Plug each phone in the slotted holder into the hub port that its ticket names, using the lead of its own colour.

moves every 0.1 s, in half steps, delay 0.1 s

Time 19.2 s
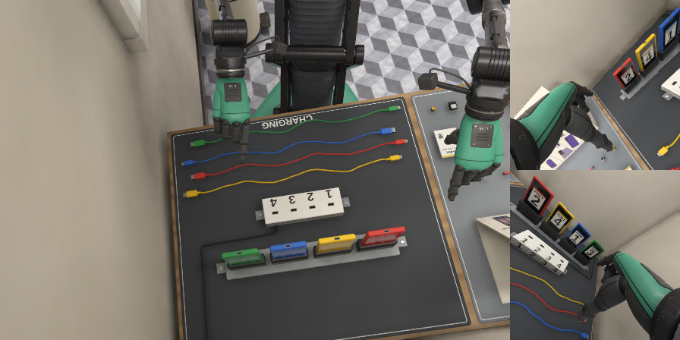C569 R470710344486595471512473405072t515488623i516605624m506544574r490540567l479539559e455692461 L576699317500600500510500599072t515512623i516396624m506455580r490460575l478462573e607686414

R498502498t500505501i500496501 L496500500t500495501i499505501l501500495
R493506493502500500500t500510501i500490501e483502488 L486502503500504502500t500490501i499510501
R485512485506500501500t500511501i500489501e472504474 L472504507498508502500t500488501i500512501
R472520474512500501500t500511500i499487497e472506460 L453506508496514504500t500487500i500513500
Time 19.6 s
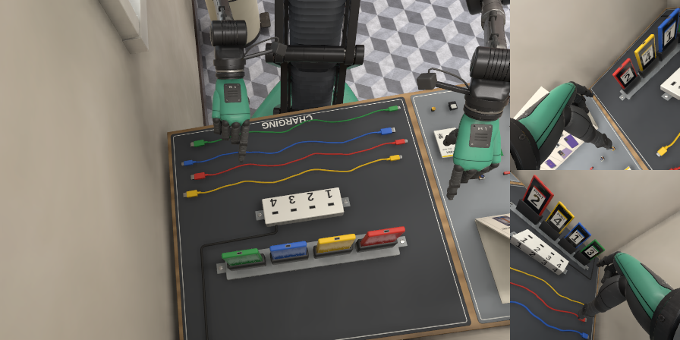C569 R470710343486595471512473404064t515493624i516600625m506544574r490540567l479539559e454692460 L575700317500600500511500599064t515507624i515400625m506457574r490460566l479461560e607686414

R459528464516498503500t500511495i499487489 L433508512495520507500t500488500i500513500
R450538454520498502500t500512488i501486483 L415510516495524511500t500487500i500513500
R439546449522498504500t500512483i501489486 L401514519495528511500t500486500i500513500
R433550450522500504500t501509487i502490493 L395514520495530512500t500488500i500512500
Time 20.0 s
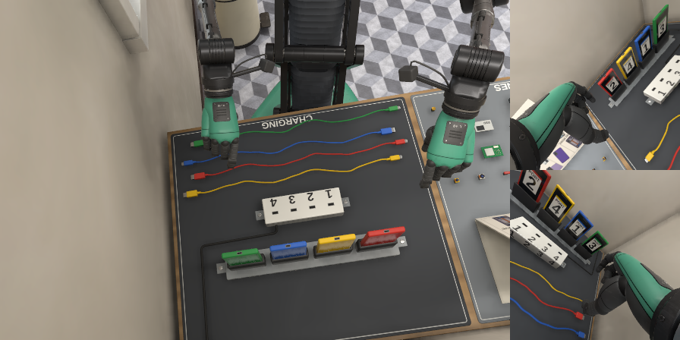C569 R462716337485597482513484402039t515508620i515581615m506544574r490540567l479539559e448693450 L563701320495600497524504597040t515492624i515417625m506457574r490460566l479461559e604687415

R430554456518500502500t501511492i501490498 L393514520493530513500t500490500i500512500
R429558468514500503500t501510497i501495499 L393514520493530513500t500491500i500505500
R430558480510500501500t500505499i500495500 L394514522493532513500t500492500i500505500
R431558492i500498500 L396514522495530512500t500499499i500504499
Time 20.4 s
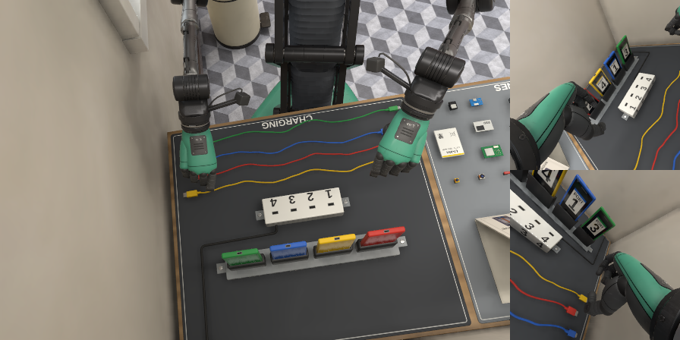C569 R448728329483598495513498401020t517521606i517570608m506543574r490540567l479539559e442692438 L540704324487599495543511590020t515478624i515430625m506457574r490460566l479461559e599690415

R438554498 L405512519495528511500t501486496i502519495m500500498r500499498l500500498
R448546503t500501500 L419512515495524509500t500498500i500502500m500499500r500499500l500500501
R460534502t501500500i500498500 L439508512495518509500t501489498i502508498m500500499r500500499l500500499
R474524502t501504499i501494498m500500498r500500498l500500499 L461506508497512506500t499506502i499492503m500500502r500500501l500500501
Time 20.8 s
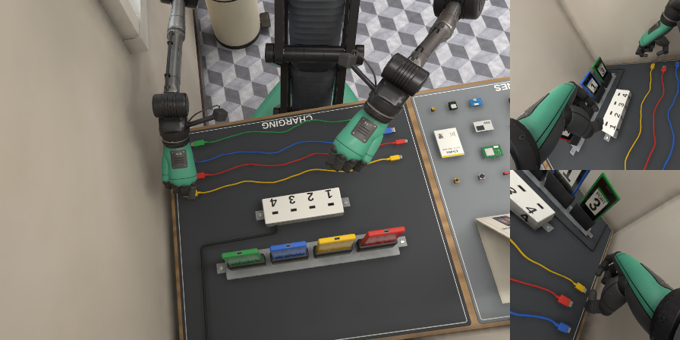C569 R435739328483599498513500401018t516523606i517568608m506543574r490540567l479539559e437690437 L521707328479598495559517579004t516468622i516442623m506457573r490459565l479461559e594691413

R486512501t500502500i500499500m501500500r500500499l500499500 L478502504t500504501m500500501
Rt500505499i500497499m500500499r500500499l500500499 L490500501500502502500t499506502r500500501
R498500500t500501501i499503501m500500502r500500501l500500501 L498500500
Rm500500501
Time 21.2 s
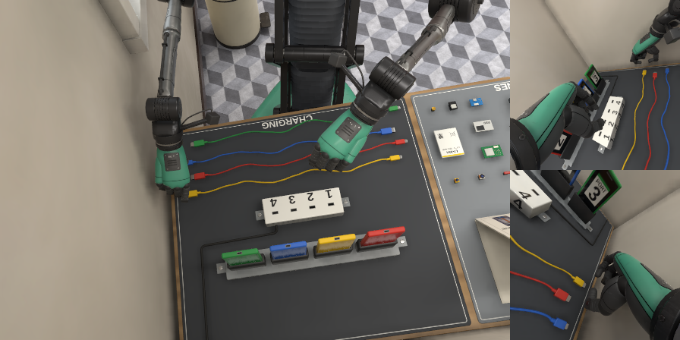C569 R431742329483599497513500401013t517526606i518565607m506543573r490540565l479539559e436690437 L514708329476597495563520575012t515472624i515435626m506457574r490459566l478461559e592691413

R500500500
Rt500499500i500501500
hold
R502510498500498502500
R502524496
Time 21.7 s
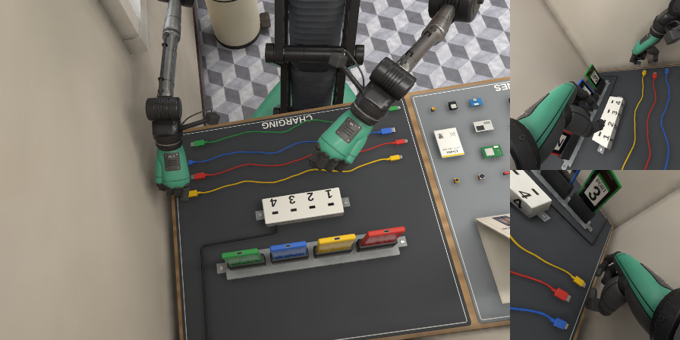C569 R431742329483599497513500401014t517526607i517568608m506543574r490540566l479539560e436690437 L515708329475597495563520575013t515473625i515434626m506456574r490460566l478461559e592691413

R501540494502496500500
R499552492502496500500
R499550492
R502540496
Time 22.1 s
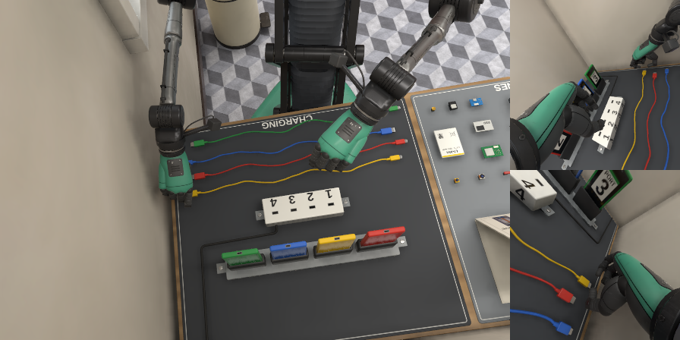C569 R431750328483598498516501401014t517526607i517568608m506543574r490540566l479539560e436690435 L515708329475597495563520575013t515473625i515434626m506456574r490460566l478461559e592691413

R502526498
R500520500
R498514500
R500510500
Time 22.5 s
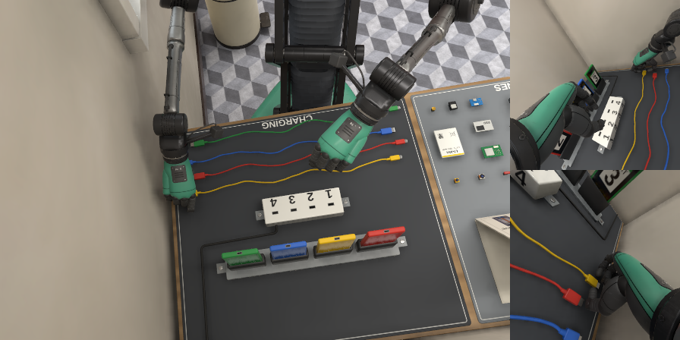C569 R432756327482598498516501401014t517526607i517568608m506543574r490540566l479539560e438690433 L515708329475597495563520575013t515473625i515434626m506456574r490460566l478461559e592691413

hold
hold
Rt500502500i500499501
Rt500505500i500496501
hold
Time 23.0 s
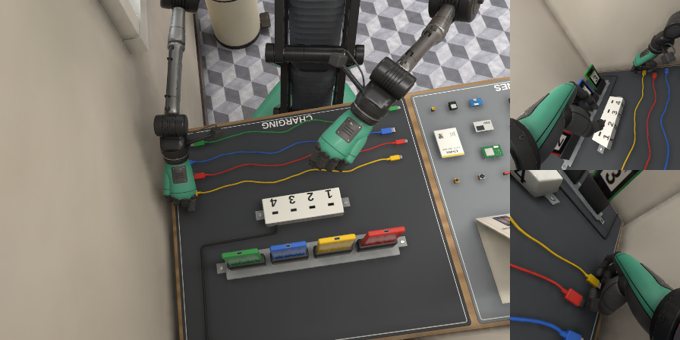C569 R432757327483598498516500401014t517526606i517567607m506543574r490540566l479539560e438690433 L515708329475597495563520575013t515473625i515434626m506456574r490460566l478461559e592691413

Ri500496501
Rt500502500i500496501
Ri500496501
Rt500502500i500496501
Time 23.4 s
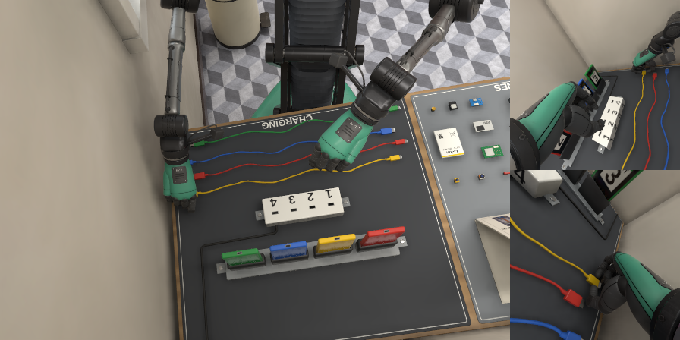C569 R432757327483598497516500401007t517531606i518563607m506543574r490540566l479539560e438690433 L515708329475597495563520575013t515473625i515434626m506456574r490460566l478461559e592691413

R498506504t500503500i500495501
Rt500500499i500499499
Rt501503498i501496498m500500498r500500498l500500498
Rt501507496i501493496m500500497r500500497l501500497
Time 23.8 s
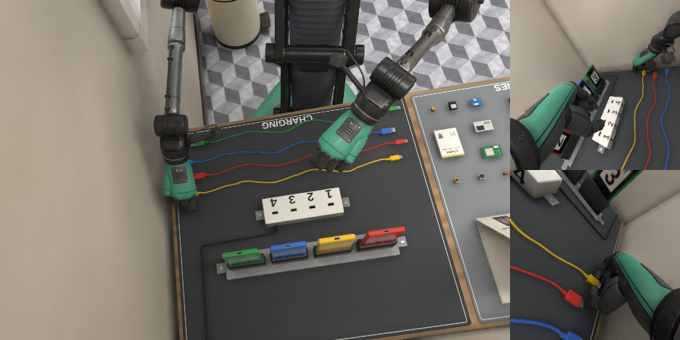C569 R432757327483598497516500401005t517532607i518560607m506543574r490540566l479539560e438690433 L515708329475597495563520575013t515473625i515434626m506456574r490460566l478461559e592691413

Rt501508496m500500497
Rt501509496i502491497m500500497r500500497l501501497
R498502504m500500497r500500497
R500500504m500500497l500500498 L498500500500502500500
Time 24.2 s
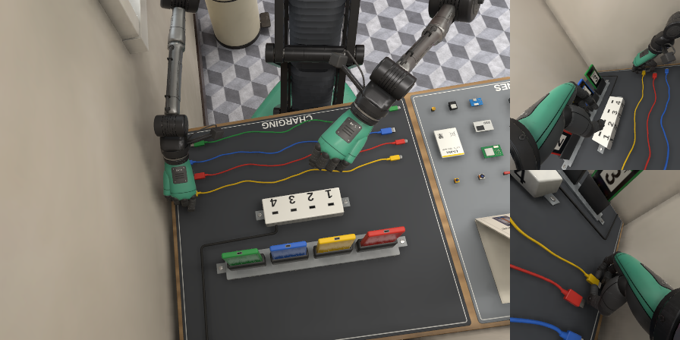C569 R432757327483598497516500401004t517533606i519560607m507543570r490540563l479540556e438690433 L515708329475597495563520575013t515473625i515434626m506456574r490460566l478461559e592691413

R502492504i501491496m500500497r500500497l500500498 L494500501502502500500
R506480503504498500500 L492500501502504500500
R520464502505498493500t501507497i501493496m500500497r500500497l500501498 L490500499502504502500
R539454504507496487500t501504498i501495498m500500497r500501497l500501498 L488500499502506502500
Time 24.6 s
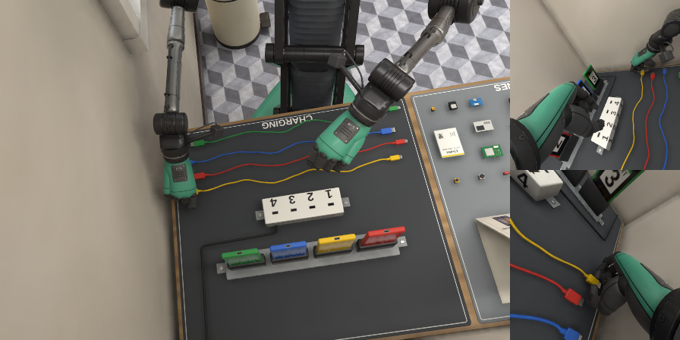C569 R432755327483599499517502401004t517533606i518560608m507543567r490540559l479540554e437690434 L513708329475597497564519574013t515473625i515434626m506456574r490460566l478461559e591691412

R561450508510494479500t500503498i500496498 L486500499504506504500
R577450511514492473500t500504498m500501498l500501499 L486500501504506504500
R589450510517492468500i500495497r499501499l500501499 L486500499504506502500
R591452510519492466500t500506497i501494497m500501499 L486502499504506502500
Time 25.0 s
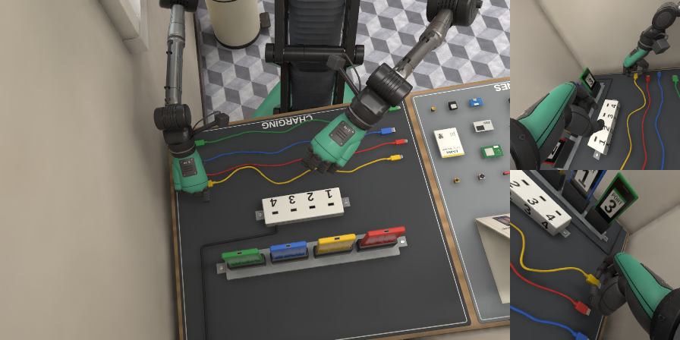C569 R446745329499600506521506402004t517533606i518560608m507544564r490541557l478541552e437690433 L511708329473596500567518572013t515473625i515434626m506456574r490460566l478461559e590691410

R585458508519492466500t501507497i502493496m500501499r499502499 L486502499504506502500
R575464509519490466500t501508496i502492496e522504472 L488502499502506502500
R561474506519490466500i502491495 L486500499502506502500
R549480506519490466500 L486500501504506504500
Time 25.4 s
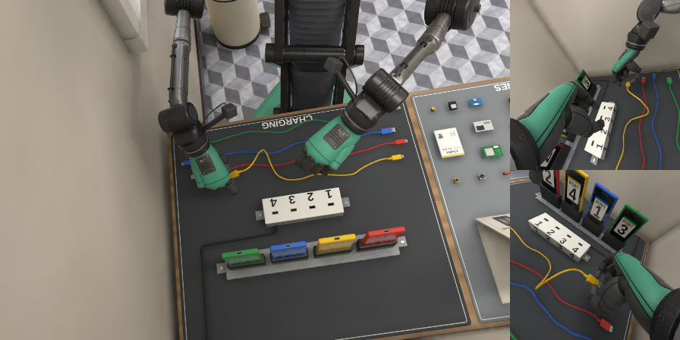C569 R464736331521596519529512405005t517533606i519560608m507545563r490543556l478542551e441691429 L508709329473596504570517569013t515473625i515434626m506456574r490460566l478461559e589691407

R538486503519492464500t501505498i500494497 L486500501504506504500
R536488503517492464500t501503499i500496498 L486502499504506502500
R536490503517492466500 L486502499504506502500
R536490503519492466500m500500501 L486500499504506502500
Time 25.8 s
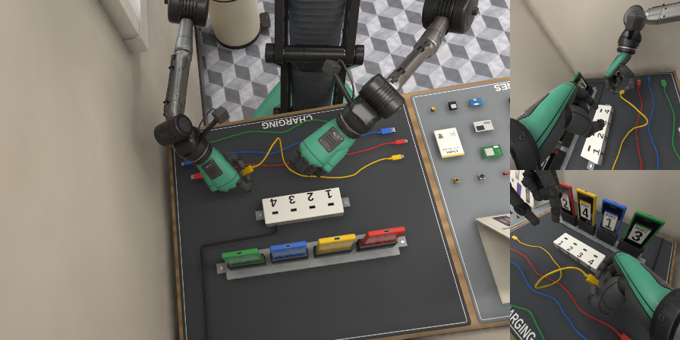C569 R473733332543585532538515409005t518533606i518560608m507545563r490543556l478542551e443690422 L505709329471595508573516567013t515473625i515434626m506456574r490460566l478461559e587690405

R536490503519492466500t500503498 L488500499502506502500
R536490503517490466500e501488466 L486500499502506504500
R538490503517490466500e499486466 L486502501504506504500
R536490503519492466500e501486464 L486500501504504502500
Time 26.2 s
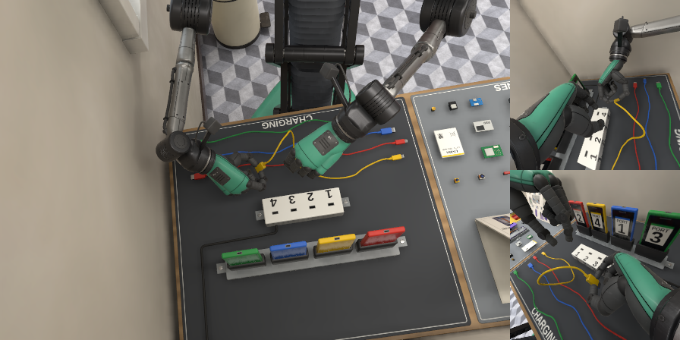C569 R481731333557570543547515413005t518533606i518560608m507545563r490543556l478542551e446689415 L502709330470595511575516564013t515473625i515434626m506456574r490460566l478461559e585690403

R538492503519492466500e505486463 L488500499504504502500
R538492503517492466500e505484463 L492500499502504502500
R536492503515492468500e505484465 L494500501
R530494503516494472500e511484467 L496500500500502500500
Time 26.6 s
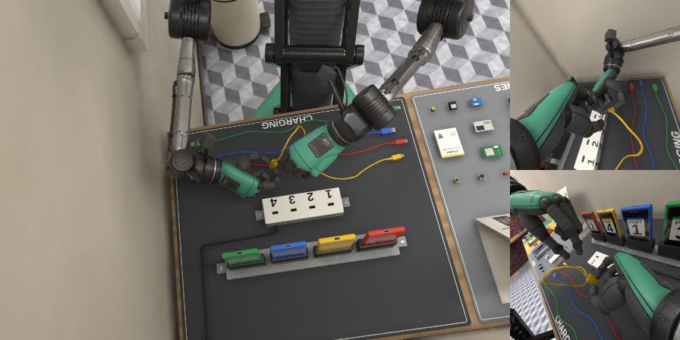C569 R489728334568548555556513418005t518533606i518560608m507545564r490543556l478542551e446686408 L500709330469594514577516562013t515473625i515434626m506456574r490460566l478461559e584689401

R520496502510496481500
R514496501507498487500
hold
hold
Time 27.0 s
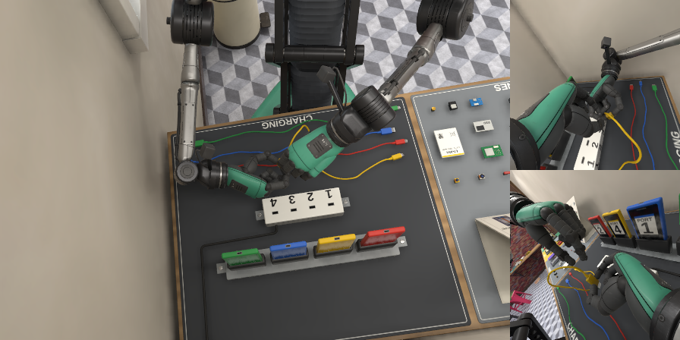C569 R494726334573533560560511421005t518533606i518560608m507545564r490543556l478542551e448683402 L499709330469594515577516562013t515473625i515434626m506456574r490460566l478461559e583689401

R500500500500500500500
hold
hold
hold
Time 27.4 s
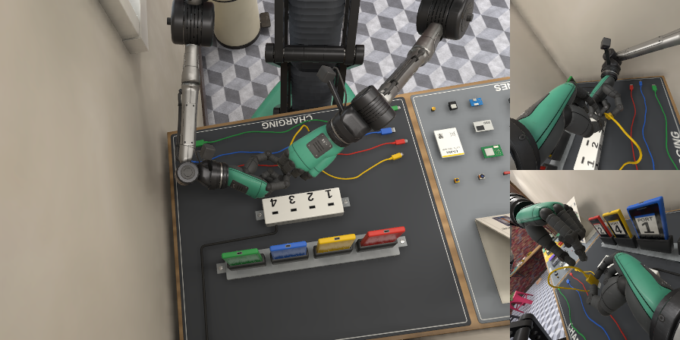C569 R495726334573532560561511421005t518533606i518560608m507545564r490543556l478542551e449683402 L499710330469594515577516562013t515473625i515434626m506456574r490460566l478461559e583689401

hold
hold
hold
hold
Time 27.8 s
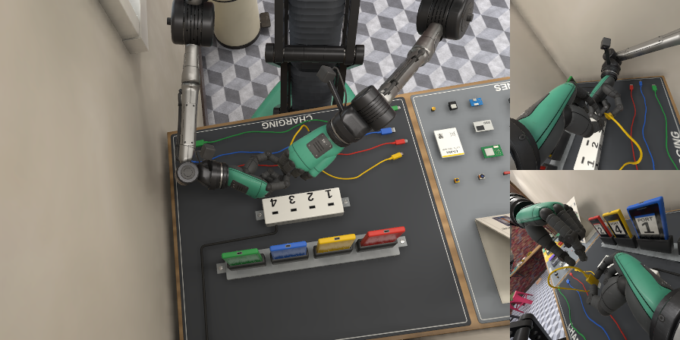C569 R495726334573532560561511421005t518533606i518560608m507545564r490543556l478542551e449683402 L499710330469594515577516562013t515473625i515434626m506456574r490460566l478461559e583689401

hold
hold
hold
hold
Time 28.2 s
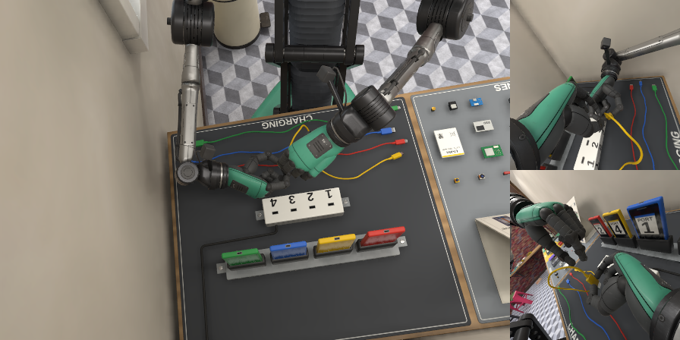C569 R495726334573532560561511421005t518533606i518560608m507545564r490543556l478542551e449683402 L499710330469594515577516562013t515473625i515434626m506456574r490460566l478461559e583689401

hold
hold
hold
hold
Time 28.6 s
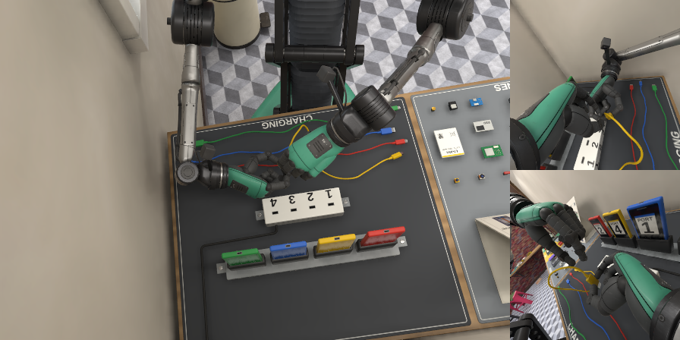C569 R495726334573532560561511421005t518533606i518560608m507545564r490543556l478542551e449683402 L499710330469594515577516562013t515473625i515434626m506456574r490460566l478461559e583689401

hold
hold
hold
hold
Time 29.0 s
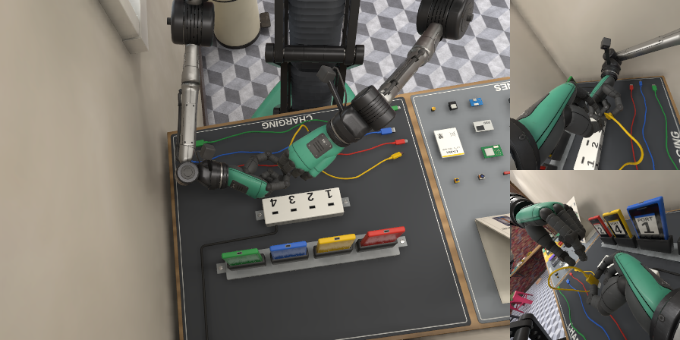C569 R495727334573532560561511421005t518533606i518560608m507545564r490543556l478542551e449683402 L499710330469594515577516562013t515473625i515434626m506456574r490460566l478461559e583689401

hold
L496506502502498502500
Rt499502499i501495497 L494512505e504502504
L491522507502496504500e512500505
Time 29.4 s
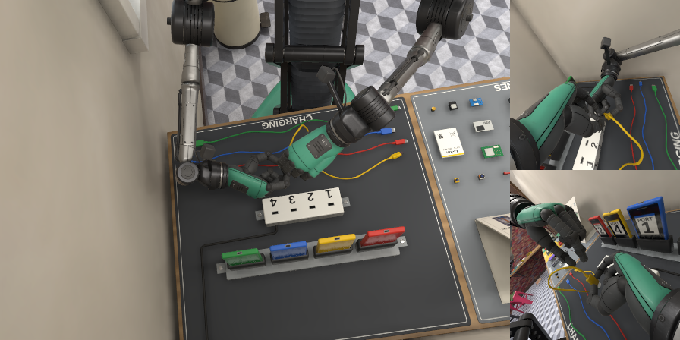C569 R495726334573532560561511421005t518533606i518560608m507545564r490543556l478542551e449683402 L499710330469594515577515562013t515473625i515434626m506456574r490460566l478461559e583689401

L487530509500494504500e509502511
L487534509500492504500
L487532509502494504500
L488524505
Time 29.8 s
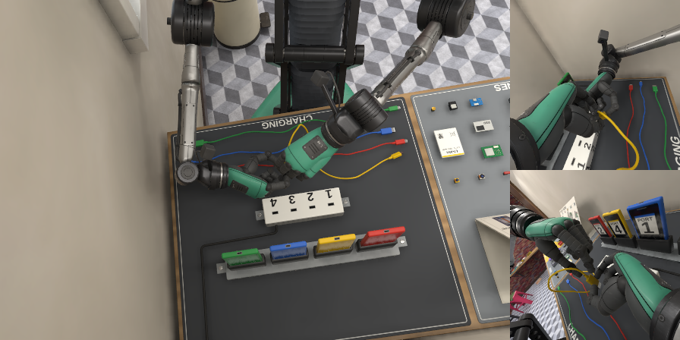C569 R495726334573532560561511421005t517533606i519560607m507545564r490543556l478542551e449683402 L496716332466593515574517566013t515473625i515434626m506456574r490460566l478461559e584690403

L490518503
L494512501
L498508502
hold
